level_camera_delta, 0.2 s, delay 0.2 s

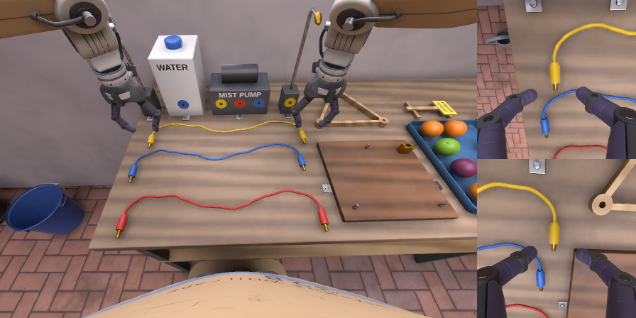R 205 388 400, 0 100 0, 100 0 3, 47, tips 0 -32 146, 0 31 146. L -266 387 381, 0 100 0, 100 0 5, 47, tips 0 32 146, 0 -32 147. Base. Head -2 54. Camera 1318, 0 82 58, 100 0 0

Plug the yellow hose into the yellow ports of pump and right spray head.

R500509501500500500494t500505500i500496500 L499509501500500500494t500495500i500505500
